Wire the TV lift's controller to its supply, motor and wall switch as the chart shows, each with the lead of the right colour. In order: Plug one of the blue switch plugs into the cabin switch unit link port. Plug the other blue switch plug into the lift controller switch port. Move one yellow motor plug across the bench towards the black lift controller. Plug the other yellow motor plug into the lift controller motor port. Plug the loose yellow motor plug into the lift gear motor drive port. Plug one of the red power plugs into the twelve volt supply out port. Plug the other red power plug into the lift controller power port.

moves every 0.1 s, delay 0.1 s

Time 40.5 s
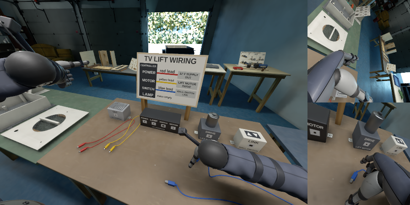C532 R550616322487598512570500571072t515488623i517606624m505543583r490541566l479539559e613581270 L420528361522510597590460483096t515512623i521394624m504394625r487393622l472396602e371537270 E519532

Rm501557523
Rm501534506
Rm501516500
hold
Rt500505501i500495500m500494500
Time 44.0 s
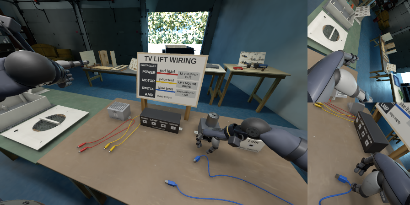C532 R560614329487599491441500581027t515526624i524568626m506568625r490540566l478539560e628572251 L420528361522510597590460484096t515512623i521394624m504394625r487393622l472396602e371537270 E519532

R490518490
R492520491t500499500
R494519494
R497517497
R498514499500499500500
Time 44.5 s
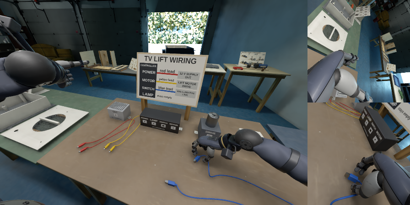C532 R556624325487599491441500581030t515524624i524570626m506570625r490540566l478539560e628576250 L420528361522510597590460484096t515512623i521394624m504394625r487393622l472396602e371537270 E519532

R499510500
R500507500t500505500i500495500m500495500
R500504500i500494500
R500502499t500505500i500494500m500495500
Rt500505500i500494500m500495500
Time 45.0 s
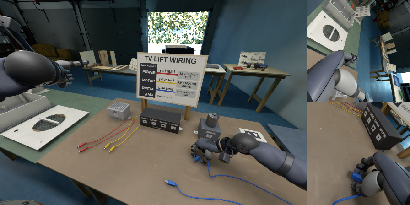C532 R555628325487599491440499580022t515528624i524565626m506566625r490540566l478539560e628579250 L420528361522510597590460484096t515512623i521394624m504394625r487393622l472396602e371537270 E519532

R501502499t500504500i500494500m500495500
Rt500505500i500494500m500495500
Rt500505500i500493500m500495500
Rt500500499i500498499m500495500
Rt501509497i499494498m500497499l501500499
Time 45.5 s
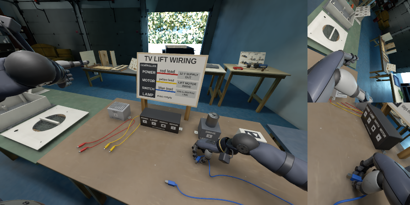C532 R555628325487599491440499580011t515532625i524557626m506559625r490540566l478539560e628579249 L420528361522510597590460483096t515512623i521394624m504394625r487393622l472396602e371537270 E519532

Rt503528489i497487495m499490495r500501498l501500498
R501501499t506543478i495479491m499483490r500500497l501500497
R501500500t507546473i494477488m498480488r500500497
R500499500i494476488m497479488r500500497l501500497
R500497500t508546473i493478489r500500497
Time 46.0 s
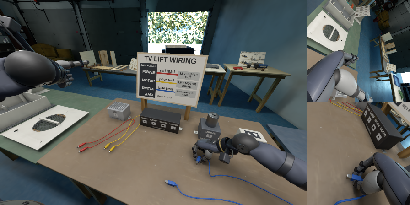C532 R555628325487599491440500580006t513535624i525554625m509558624r490540563l479539557e628579249 L420528361522510597590460483096t515512623i521394624m504394625r487393622l472396602e371537270 E519532

Rt510545473r500500497l500500498
R500498500i495477488r500500497l500500498
R500497500
R500495500r500501498l500501498
R500494500
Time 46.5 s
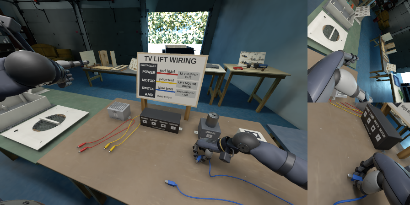C532 R555627325487599491440500580006t513535624i523555626m505557624r491540559l479539553e628578249 L420528361522510597590460484096t515512623i521394624m504394625r487393622l472396602e371537270 E519532

R500493500
R500493500t510545472r499501499l500501499
R500493500e501494501
R500495500
Rr500501499l500501499
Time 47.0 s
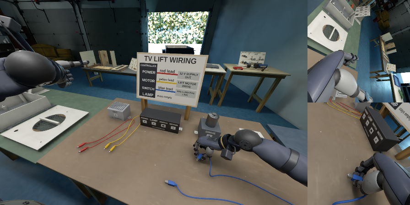C532 R555623325487599491440500580006t513535624i523555626m505558624r490541557l478541552e628576250 L420528361522510597590460484096t515512623i521394624m504394625r487393622l472396602e371537270 E519532

hold
hold
R500506500
R500511500
R500511500
R500508500
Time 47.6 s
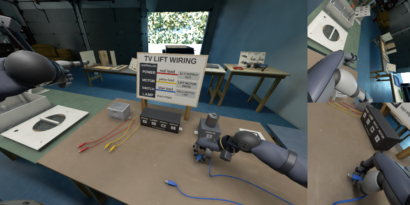C532 R555626325487599490440500580006t513535624i523555626m505558624r490542556l478542551e628577250 L420528361522510597590460484096t515512623i521394624m504394625r487393622l472396602e371537270 E519532

R500505500
Rt508536483i497481491m500484492r500501500
Rt503513496i499493498m500494498
Rt500499500i502500500m501501500r500499500
Rt498498500i504500500m502504501r500499500
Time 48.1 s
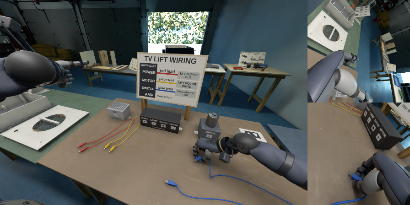C532 R555628325487599491440500580008t515534624i520558626m503556624r490543556l478542551e628578250 L420528361522510597590460484096t515512623i521394624m504394625r487393622l472396602e371537270 E519532

Rt498498499i501502499m501504500
Rt500497499i500504499m500505500
Rt501495499i501508499m501507500r500500503l500498504
Rt502497500i501506500r500499503l500499503
Rm502501501r500499507l501498505
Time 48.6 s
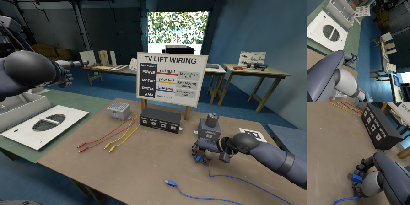C532 R555628325487599491440500580021t513528624i523563625m505565625r490541558l478540553e628578250 L420528361522510597590460484096t515512623i521394624m504394625r487393622l472396602e371537270 E519532

R502500500500496500500t501501501l501500503
R503500500499491501500t501504500i500496500m501497500r500500506l501499505
Rt500505500i500495500m500495500
R500500501500498500500t500505500i500495500m500495500
Ri500495500m500495500
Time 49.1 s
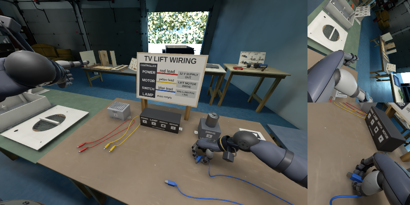C532 R556628325487599489434500575015t515532624i524561625m506562625r490540566l479539559e627578250 L420528361522511597590460484096t515512623i521394624m504394625r487393622l472396602e371537270 E519532

Rt500503500i500495500m500495500
Rt500499500i500499500m500494500
Rt501509497i499496498m500496498r500500499
Rt503528489i498488495m499490494r500500497l500500498
Rt506543477i496480491m499483489
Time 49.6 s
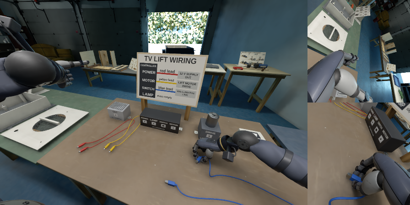C532 R556627325487599489434500575009t515533624i523557625m506557625r490541566l479539559e627578250 L420528361522510597590460484096t515512623i521394624m504394625r487393622l472396602e371537270 E519532

Rt507544474i496478489m499480487r500500497l501500497
Ri498476489r500500497
Rt506542475i500474487m502482489r500500497l501501497
Rt504541475i498474487r500500497
Rt504542475i497475488r500500497l500500498
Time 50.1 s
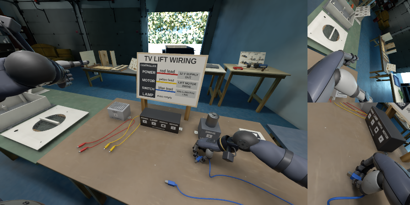C532 R556628325487599489434500575006t516535624i523558625m506556624r490540561l479540555e627578250 L420528361522510597590460484096t515512623i521394624m504394625r487393622l472396602e371537270 E519532

Ri495477489l500500498
Rr500501497l500500498
hold
hold
Rm498480489r499501499l500501499
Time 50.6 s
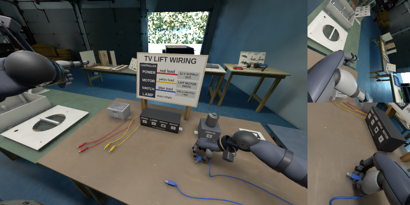C532 R556628325487599489434500575006t515535624i525556625m506557624r491541557l479540552e627578250 L420528361522510597590460484096t515512623i521394624m504394625r487393622l472396602e371537270 E519532

R500499500
R500496500
R501491500
R502485500499501500500i494479490m497479488r500501499l500501499
R503480500498502501500
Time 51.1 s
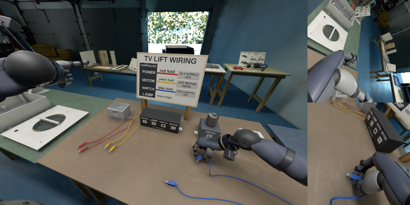C532 R556625325488599489434500575006t514535624i525556625m507557625r490542556l479541551e627577250 L420528361522510597590460484096t515512623i521394624m504394625r487393622l472396602e371537270 E519532

R506481500496505503500
R510486499493509504500
R514490499491511506500
R516492499490512507500
R516494499490513507500
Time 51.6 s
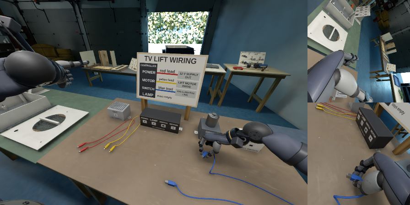C532 R561616325477595480446505584006t514535624i524556625m508557625r490543556l478542551e629574249 L420528361522510597590460484096t515512623i521394624m504394625r487393622l472396602e371537270 E519532

R515494498490513506500
R516494498490513506500t508543474i495479489e504493493
R516494499490513506500
R516495498490513506500
R516496498490513507500
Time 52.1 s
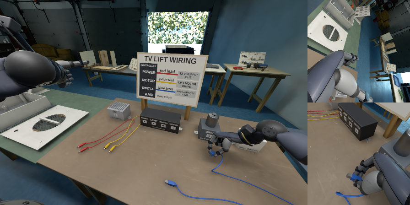C532 R569613324460587470467517593006t514535624i523556625m508557625r490543556l478542551e631572244 L420528361522510597590460483096t515512623i521394624m504394625r487393622l472396602e371537270 E519532

R516497498490513507500
R516497498489513506500
R515496497489513506500
R516496498490513507500
R516498497490513507500
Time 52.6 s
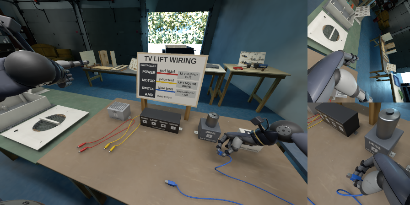C532 R577610322441574467488533594006t514535624i523556625m507557625r490543556l478542551e633571239 L420528361522510597590460484096t515512623i521394624m504394625r487393622l472396602e371537270 E519532

R516499497490513506500
R516499497490513506500
R515499497490513507500
R515499497490513507500
R515500497490513506500
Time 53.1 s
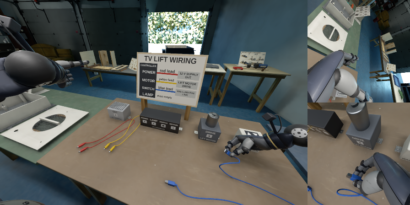C532 R585609321424559471506550586006t514535624i523556625m507557625r490543556l478542551e634570234 L420528361522510597590460483096t515512623i521394624m504394625r487393622l472396602e371537270 E519532

R515501497490513506500
R516502496490513507500
R516502496489513507500
R515502497489513506500
R515503497490513506500t509543474m497478487
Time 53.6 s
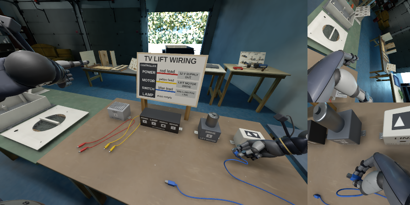C532 R593609319412543482518568571006t514535624i523556625m507557625r490543556l478542551e635570230 L420528361522510597590460483096t515512623i521394624m504394625r487393622l472396602e371537270 E519532

R515503496490513506500e502495492
R514503496490513507500
R515503496490513507500
R514505496490512506500
R515505496490513506500
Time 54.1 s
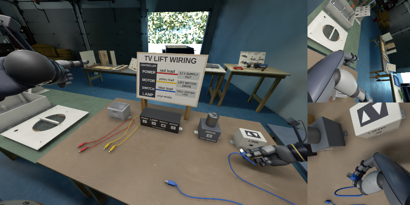C532 R601610318404529498525583551006t515535624i523557625m506557625r490543556l478542551e636569226 L420527361522510597590460483096t515512623i521394624m504394625r487393622l472396602e371537270 E519532

R515506496490513507500
R514506496490513507500
R514505496490513506500
R514505495490513506500
R514506495490513507500
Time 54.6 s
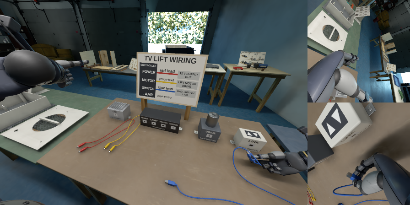C532 R610613317404519518523593527006t515535624i523557625m506556625r490543556l478542551e637569222 L420527361522510597590460484096t515512623i521394624m504394625r487393622l472396602e371537270 E519532

R514507496490513507500
R514507496490513506500t507543474m498480488
R513506496490513506500
R512506496491512506500
R511505497492510506500
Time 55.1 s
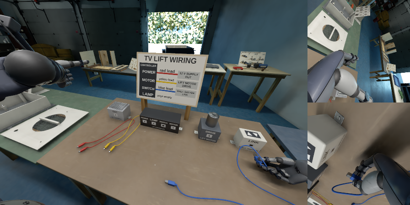C532 R617616315409513539515599504006t515535624i523557625m507557625r490543556l478542551e637569218 L420527361522510597590460483096t515512623i521394624m504394625r487393622l472396602e371537270 E519532

R508503498494507504500
R504502499496505502500
R502501499
hold
hold
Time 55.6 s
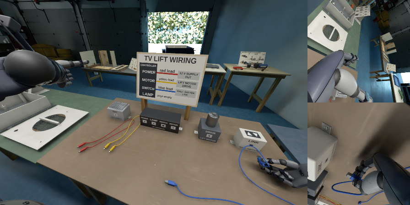C532 R621618314413511547510599494006t515535624i523557625m507557625r490543556l478542551e637569217 L420527361522510597590460483096t515512623i521394624m504394625r487393622l472396602e371537270 E519532

hold
R500500501
R501501505
R503502510500500499500
R505503517500500497500
R507504522500500497500
R507504523501500497500
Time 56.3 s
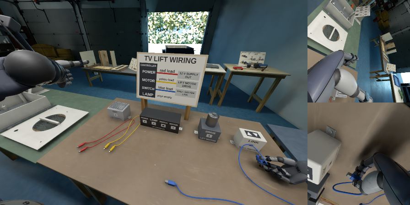C532 R622619319413513547512599494006t515535624i523557625m507557625r490543556l478542551e636570222 L420527361522510597590460483096t515512623i521394624m504394625r487393622l472396602e371537270 E519532

R506503521e496501521
R505501515500501499500
R503500508t506543474
R501501505
R502500505
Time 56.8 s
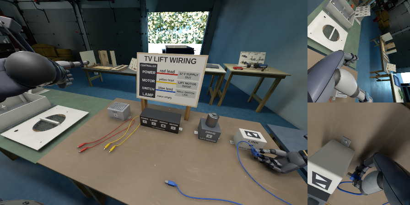C532 R625621328413515548515599495006t515535624i523557625m507557625r490543556l478542551e635572232 L420528361522511597590460484096t515512623i521394624m504394625r487393622l472396602e371537270 E519532

R502500504
R501500504
R501499504
R501499503
R501500503
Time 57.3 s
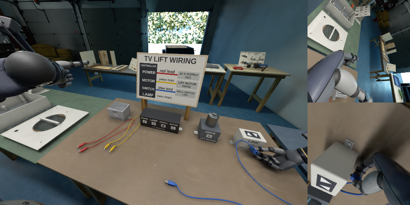C532 R626621331413515548515599495006t515535624i523557625m507557625r490543556l478542551e634572235 L420528361522510597590460483096t515512623i521394624m504394625r487393622l472396602e371537270 E519532

R501500504
hold
hold
R501499504
R501499507
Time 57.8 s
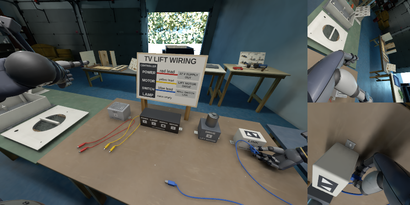C532 R626621332413515548515599495006t514535624i522557625m507557625r490543556l478542551e634573236 L420528361522510597590460483096t515512623i521394624m504394625r487393622l472396602e371537271 E519532

R501499508
R502499508
R502498510
R502498512
R502498513
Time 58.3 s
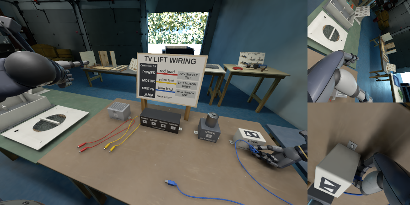C532 R627621334413516547515599494006t513536623i522557625m507557625r490543556l478542551e633573240 L420528361522510597590460483096t515512623i521394624m504394625r487393622l472396602e371537271 E519532

R502498514
R501498514
R500498513
R500498512
R501498510
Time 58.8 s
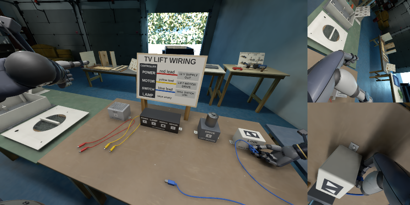C532 R627621335413516547514599494006t509536623i522557625m507558625r490543556l478542551e632574243 L420527361522510597590460483096t515512623i521394624m504394625r487393622l472396602e371537272 E519532

R500498506
R499499502
R498499500
R497499498
hold
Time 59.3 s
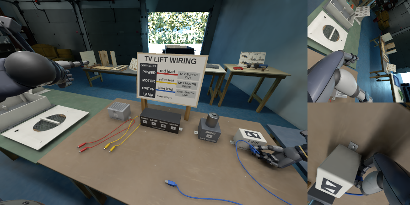C532 R627621333414515548514599494006t511536623i522557625m507558625r490543556l478542551e633573239 L420528361522510597590460483096t515512623i521394624m504394625r487393622l472396602e370537270 E519532

R499500499 L500500501
hold
R499500499t509542475 L500500500
Rt506533484i498482492m498483491
R499499499t502512496i499494498m499494497
